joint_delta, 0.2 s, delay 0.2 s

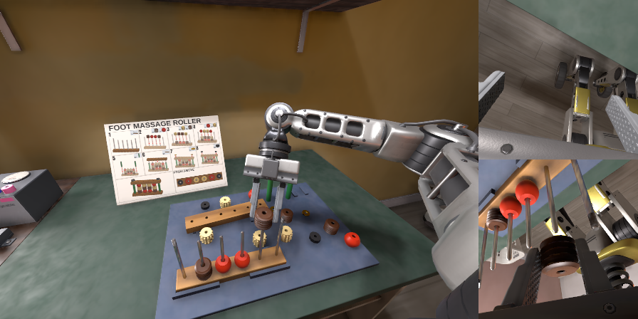R joints 88 66 -84 110 -53 95 -88, 324 -216 923, -42 42 -81, -71 -71 0, 37. L joints 110 74 -75 128 -63 112 -119, 289 280 1016, 0 0 -100, 0 -100 0, 110. Torso joints 316. Base. Camera 119 -43 1214, 76 -41 -51, -48 -88 0

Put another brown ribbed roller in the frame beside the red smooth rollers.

R491502497502492492494494 B500500500
